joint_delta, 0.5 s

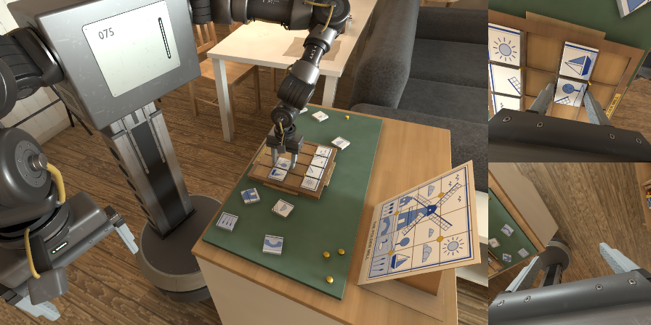R joints 131 43 -129 107 -72 25 148, 498 -359 353, 0 0 -100, 0 -100 0, 110. L joints 85 34 -126 115 -56 -20 -88, 398 254 42, 0 0 -100, -97 -26 0, 57. Torso joints 760. Base. Camera 788 -327 724, -51 51 -70, 75 66 -7

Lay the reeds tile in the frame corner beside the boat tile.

R499500499498500500498500 L527441529529456522601505 B500500500
